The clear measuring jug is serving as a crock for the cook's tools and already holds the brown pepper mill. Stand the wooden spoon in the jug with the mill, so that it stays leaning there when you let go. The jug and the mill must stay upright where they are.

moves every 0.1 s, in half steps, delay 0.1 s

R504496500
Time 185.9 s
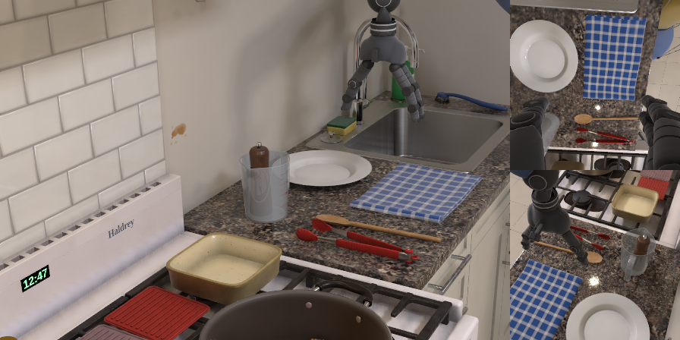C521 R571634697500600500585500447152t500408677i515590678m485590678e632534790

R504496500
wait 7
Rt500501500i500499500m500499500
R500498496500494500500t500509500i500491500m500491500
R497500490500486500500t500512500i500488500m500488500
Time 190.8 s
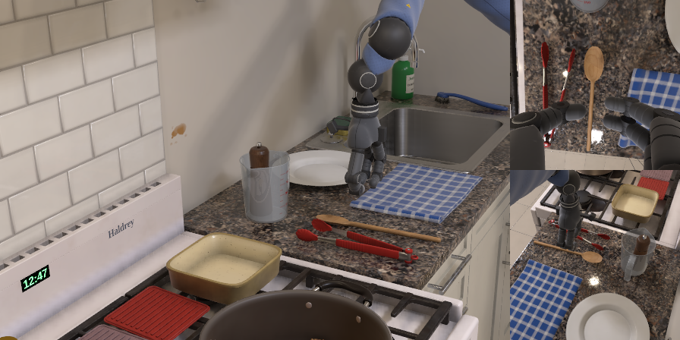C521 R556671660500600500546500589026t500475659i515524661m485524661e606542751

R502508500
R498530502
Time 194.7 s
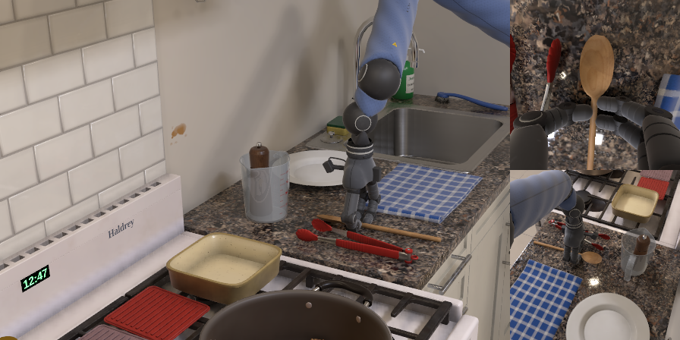C521 R553693660500600500547500588004t500485657i515511659m485511659e597553748

R504462502500500502500
R500448504500500506500
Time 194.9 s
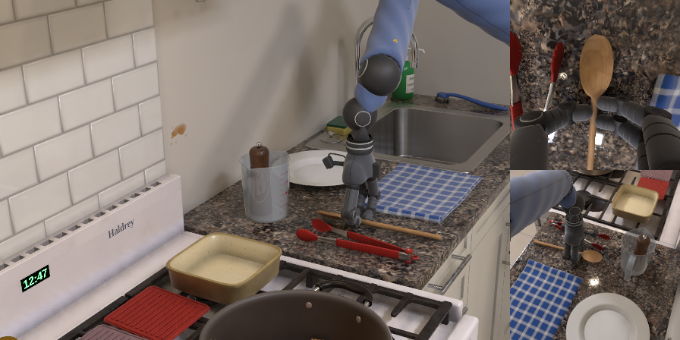C521 R553690660500600500547500588004t500485657i515511659m485511659e599551749

R495436508503502510500
R489418515505504516500
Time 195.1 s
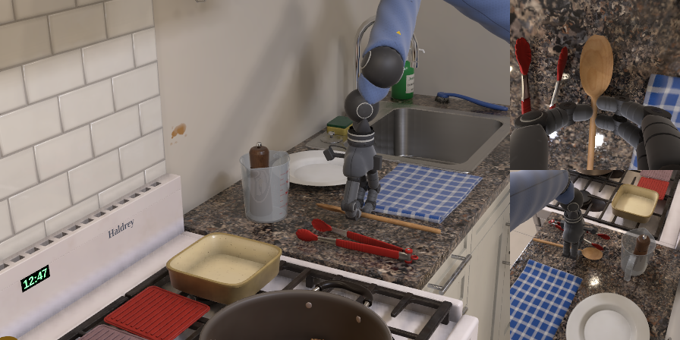C521 R553684661496600501548501588004t500485658i515511660m485511660e602547750

R483406519508506522500
R478398524510506527500e534458506
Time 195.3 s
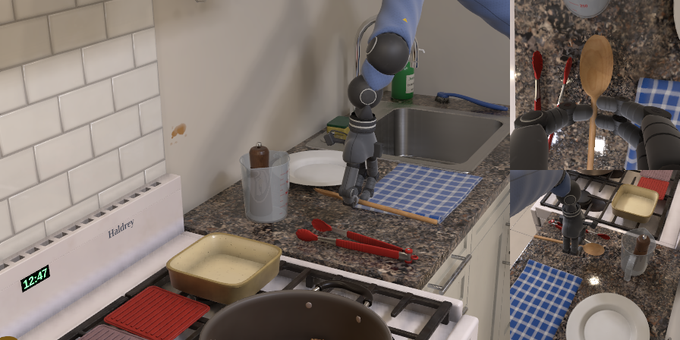C521 R550672663487599504550503587004t500485658i515511660m485511660e606541751

R474396526512506531500e527472512
R468398530512506531500
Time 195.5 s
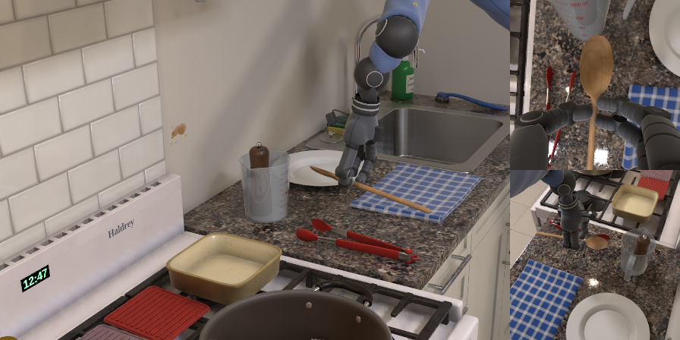C521 R547664665479597507551505586004t500485658i515511660m485511660e610538753

R464402533512508533500
R462402535512508535500e532466498
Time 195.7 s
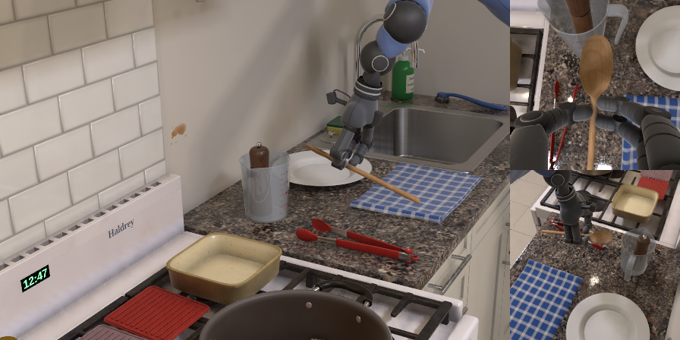C521 R543654669468594511552508585004t500485658i515511660m485511660e615533753

R462404537512508535500e519484507
R457410541512508535500e520480503
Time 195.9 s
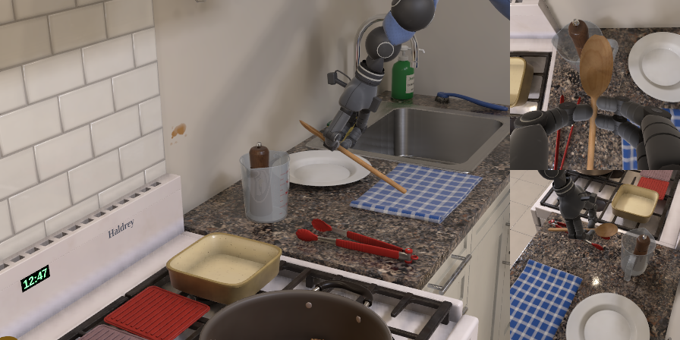C521 R539644673457589515553511584004t500485658i515511660m485511660e617531754

R453414543513508537500
R449414546513508539500
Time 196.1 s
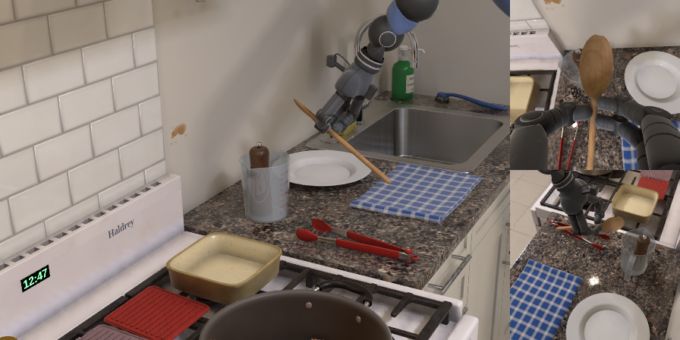C521 R533635677447583520554515583004t500485658i515511660m485511660e621527754

R449420548513508537500i500490494m500490494
R446424552513508537500
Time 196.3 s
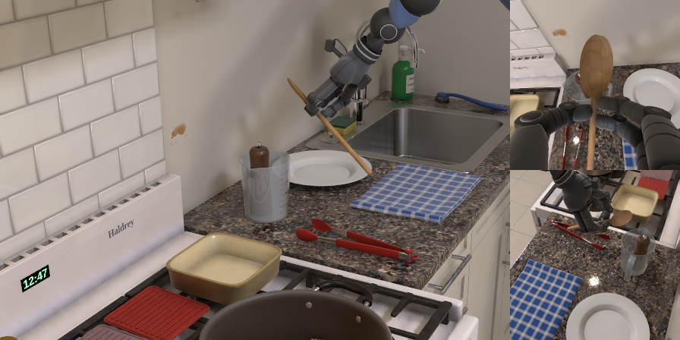C521 R527627682438574525554518582004t500485658i515511660m485511660e625524753

R442430554513508539500
R440436554513508539500
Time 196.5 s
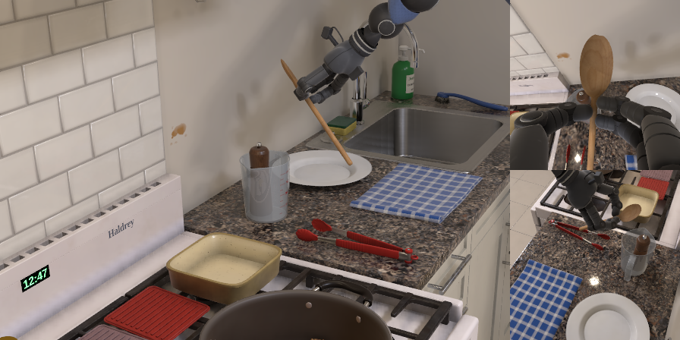C521 R521619688430565529554522581003t500485658i515511659m485511659e627522752

R442442554513506537500
R447452548510506533500
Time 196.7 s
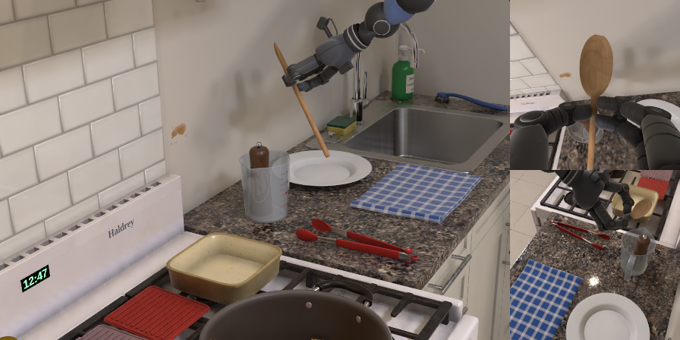C521 R514613694423554533553525581003t500485658i515511659m485511659e629520751

R457462541508504528500
R474478524507502516500
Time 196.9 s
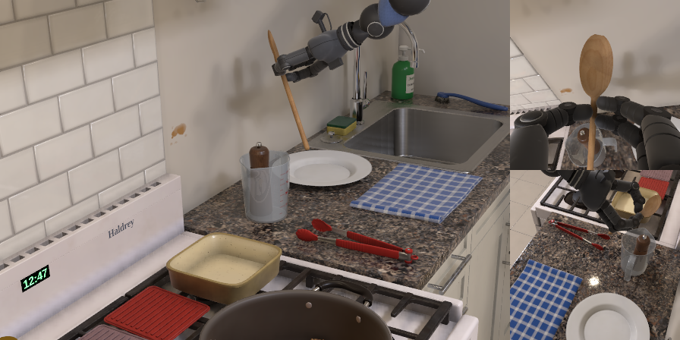C521 R509609698419546536552528581003t500485658i515511659m485511659e629520750

R493490511
hold
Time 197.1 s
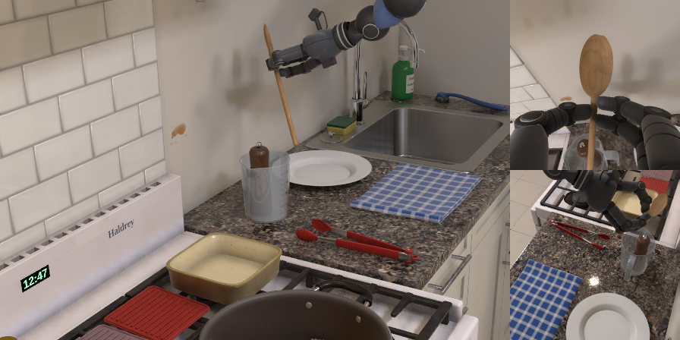C521 R508608699418543537551528581003t500485658i515511659m485511659e629520749

R504496500500500502500
R502496502500500504500
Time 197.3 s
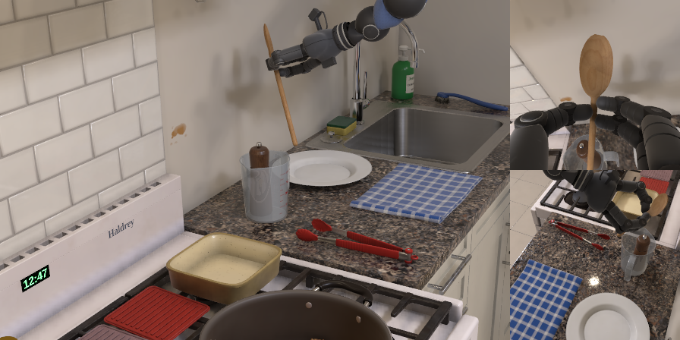C521 R508608699418543537551528581003t500485658i515511659m485511659e629520749

R492496507503498508500
R485496513505494514500
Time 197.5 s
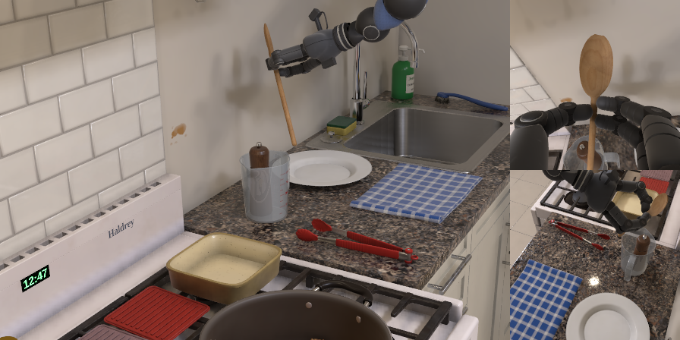C521 R507608700417541537550528582003t500485658i515511659m485511659e629520749

R477502518507492518500e469528522
R477512516509490519500e454546531
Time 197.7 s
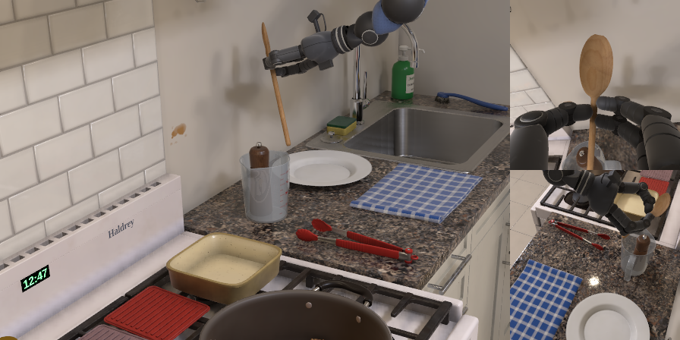C521 R504608701413535536546529584003t500485658i515511659m485511659e627521751

R482536507507492516500e449546516
R494556496
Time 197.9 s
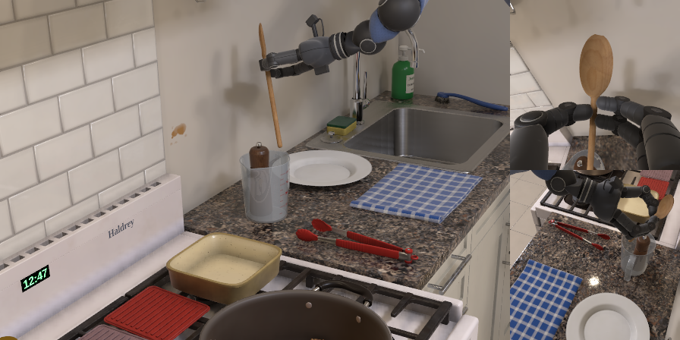C521 R501613702410528534542530586003t500485658i515511659m485511659e623526753

R503564490500496504500
R507566487
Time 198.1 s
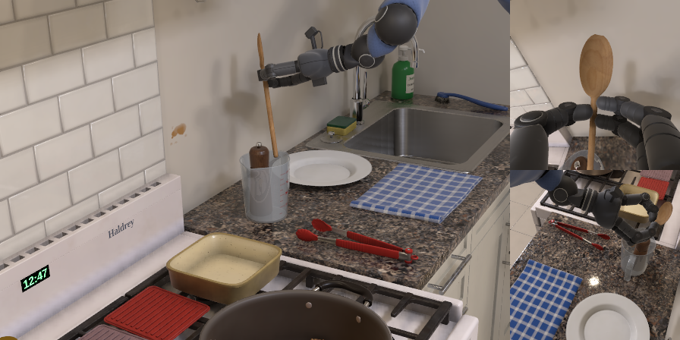C521 R501618701410528533541530586003t500485658i515511659m485511659e619528750

R507568491500498502500
R503568492500498502500
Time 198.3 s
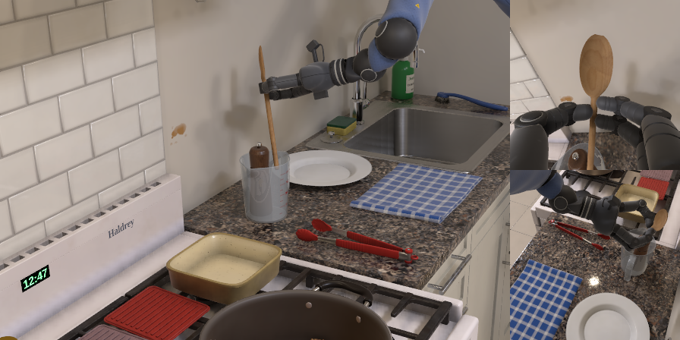C521 R502626700409527532540530587003t500485658i515511659m485511659e616531747

R503568492500496502500
R503564492
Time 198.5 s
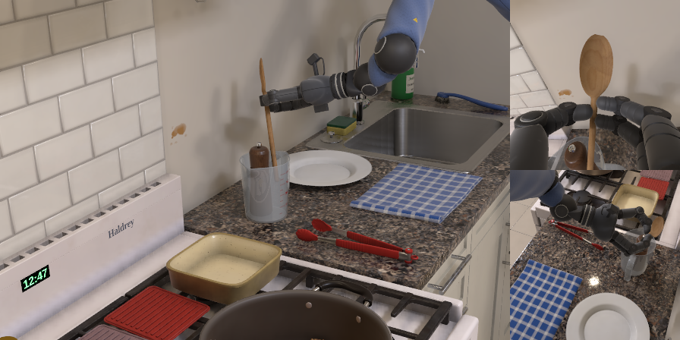C521 R501633699409526531539530587003t500485658i515511659m485511659e612534744

R506556494498498500500
R506546494498498500500
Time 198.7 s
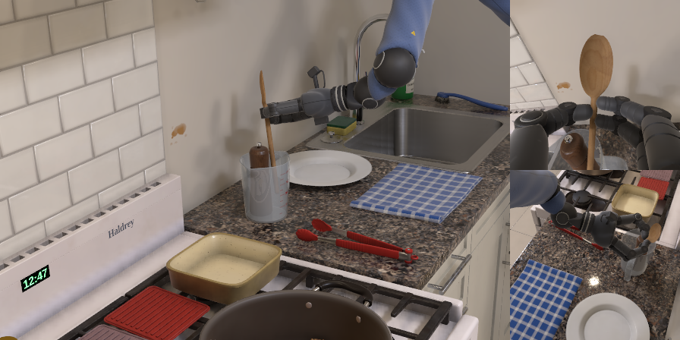C521 R501640698409527531538530587003t500485658i515511659m485511659e609536741

R504536496
R504530496
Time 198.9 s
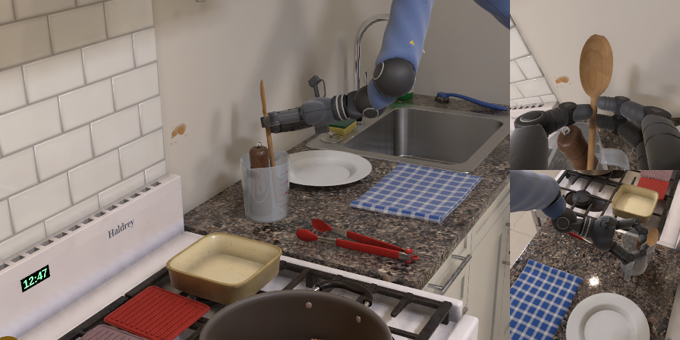C521 R502644698408527530538531587003t500485658i515511659m485511659e607538739

R504524496
R504520498
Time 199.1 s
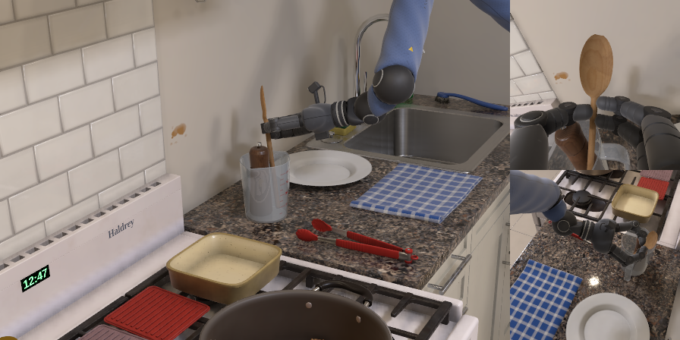C521 R502648697408527530538531587003t500485658i515511659m485511659e605540737

R504510500
hold
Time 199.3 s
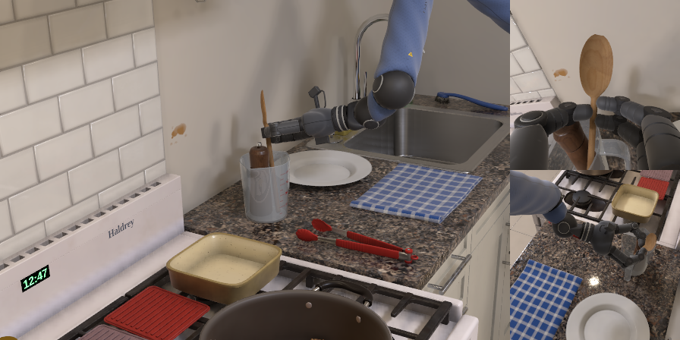C521 R502649697408527530538531587003t500485658i515510659m485511659e605541736

hold
hold
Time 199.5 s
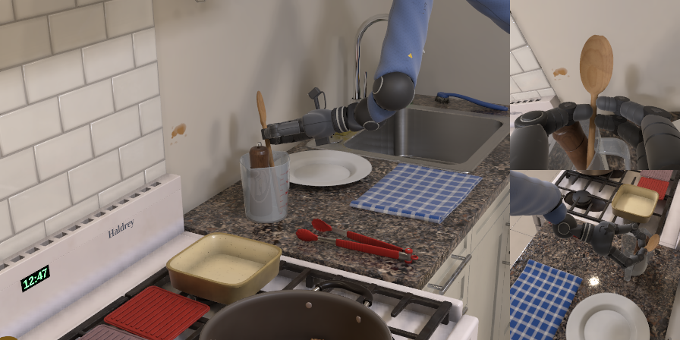C521 R502649697408527530538531587003t500485658i515511659m485511659e605541736

R502496500
hold
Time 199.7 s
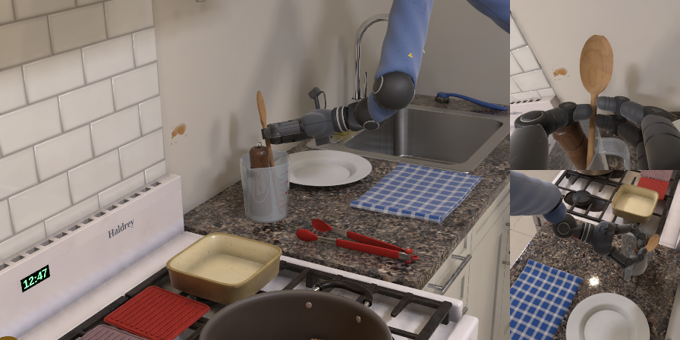C521 R502649697408527530538531587003t500485658i515511659m485511659e605541736

hold
R504494500
hold
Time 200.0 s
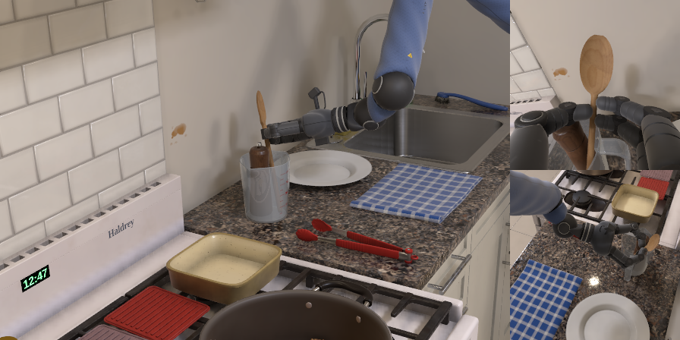C521 R502649697408527530538531587003t500485658i515511659m485511659e605541736

hold
hold
